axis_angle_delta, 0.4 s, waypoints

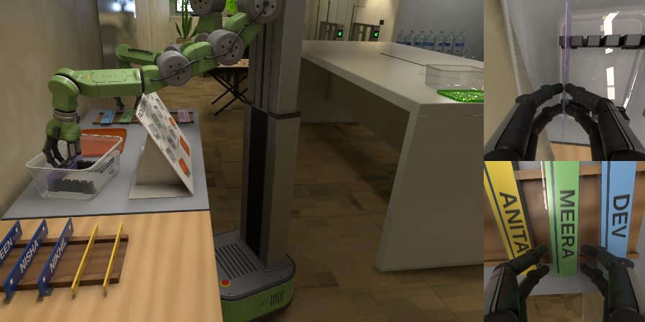R 356 -572 901, 0 0 -100, 93 -37 0, 51, tips 18 -33 147, 18 33 147, -18 34 147, -18 -33 147. L 697 80 925, 19 -12 -97, -82 52 -23, 0, tips 19 7 146, 18 -8 147, -18 -8 146, -18 7 146. Base. Camera 694 1243 1410, -44 -80 -41, -88 47 3

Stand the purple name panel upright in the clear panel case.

right position: 0.0 0.0 -0.2; gripper: 5.1; thumb: 0.0 0.0 0.0; index: 0.0 0.0 0.0; middle: 0.0 0.0 0.0; ring: 0.0 0.0 0.0
left position: -0.1 0.1 -0.2; rotation: -0.79 -0.62 -0.02 0.2; gripper: 0.0; thumb: 0.0 -0.5 -0.2; index: 0.0 0.9 -0.4; middle: 0.0 0.8 -0.3; ring: 0.0 -0.7 -0.3
base: 0.1 0.0 0.0
